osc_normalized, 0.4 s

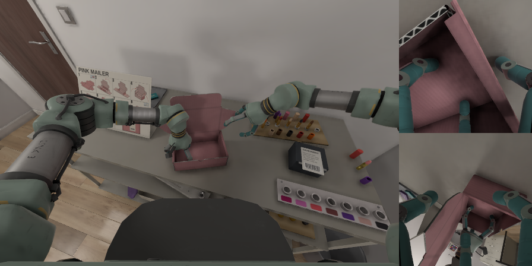R 567 -156 145, 25 55 -80, -97 21 -15, 89, tips 0 -53 147, 45 26 147, -46 27 147. L 497 79 17, 0 -2 -100, -12 99 -2, 91, tips 0 56 146, 44 -26 146, -45 -28 146. Base. Head 0 49. Camera 102 -1 619, 66 0 -75, 0 -100 0

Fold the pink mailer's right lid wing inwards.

[-0.211, 0.052, -0.014, 0.000, 0.000, 0.000, -0.26, 0.000, 0.000, 0.000, 0.000, 0.000, 0.000, 0.000, 0.000, 0.000, 0.000, 0.000, 0.000, 0.000, 0.000, 0.000, -0.38, 0.000, 0.000, 0.000, 0.021, -0.008, 0.005, -0.022, 0.000, 0.001, 0.000, 0.000, 0.000, 0.000, 0.000]
